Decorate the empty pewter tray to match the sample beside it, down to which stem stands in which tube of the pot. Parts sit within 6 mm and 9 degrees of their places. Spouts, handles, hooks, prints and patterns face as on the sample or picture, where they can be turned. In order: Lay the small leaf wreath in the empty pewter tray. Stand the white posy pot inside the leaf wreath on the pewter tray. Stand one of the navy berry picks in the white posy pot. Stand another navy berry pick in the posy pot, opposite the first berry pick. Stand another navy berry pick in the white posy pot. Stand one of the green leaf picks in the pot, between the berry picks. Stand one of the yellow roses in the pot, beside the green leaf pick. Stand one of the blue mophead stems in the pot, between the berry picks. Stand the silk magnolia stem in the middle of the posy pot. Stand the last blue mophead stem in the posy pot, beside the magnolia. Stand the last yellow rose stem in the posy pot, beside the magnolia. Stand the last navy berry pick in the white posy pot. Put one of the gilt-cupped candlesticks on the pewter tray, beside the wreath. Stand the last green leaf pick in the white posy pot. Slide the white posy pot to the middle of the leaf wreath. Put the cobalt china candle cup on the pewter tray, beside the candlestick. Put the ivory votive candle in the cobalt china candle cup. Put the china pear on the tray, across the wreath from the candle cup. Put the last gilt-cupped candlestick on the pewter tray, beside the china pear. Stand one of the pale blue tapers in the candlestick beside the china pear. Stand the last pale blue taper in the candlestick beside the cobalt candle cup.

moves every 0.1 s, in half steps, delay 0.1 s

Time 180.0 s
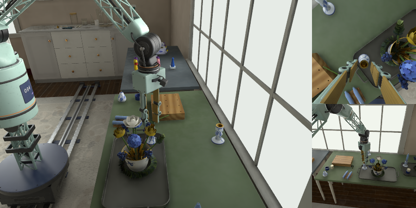C528 R493638475500600500432500426051e410476510

R499418506503494494500
R499432512509488487495
R498456522512482481500
R499476530513478476488
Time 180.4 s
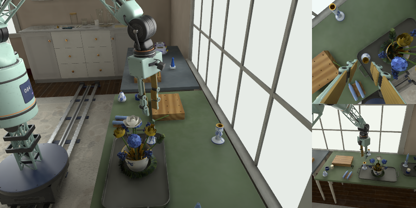C528 R492623478509600504438509422050e402464511

R500498536513476472500
R500510536511476473492
R503520530511476473500
R503526526511478475493
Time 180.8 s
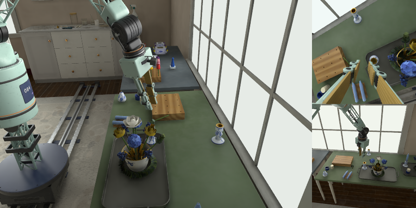C528 R493624486526596514456524413032e397459509

R502526522509480477500
R503526524507482477500
R502528522507482477492
R500528520507482477500
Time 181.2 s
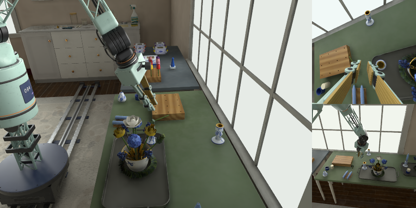C528 R493630490538590522473534410017e397461505

R500528522507480475500
R501526524507480475495
R499530524507480473500
R499532526507480471500
